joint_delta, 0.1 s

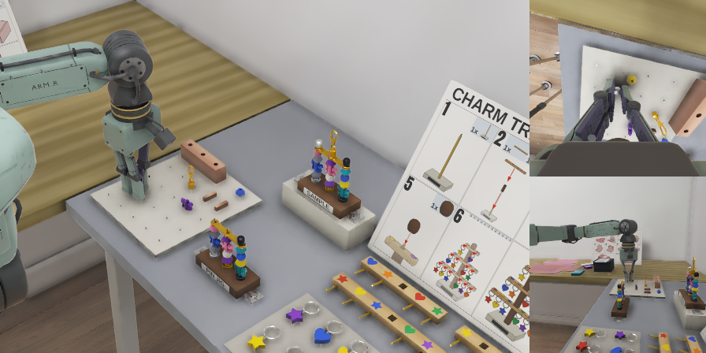R joints -73 90 86 109 -91 -94 -123, 675 152 33, 0 0 -100, 100 -6 0, 9. Torso joints 617. Base. Camera -168 -657 935, 67 43 -61, 56 -83 2

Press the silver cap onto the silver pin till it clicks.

R510514474516477481478491 B500500500
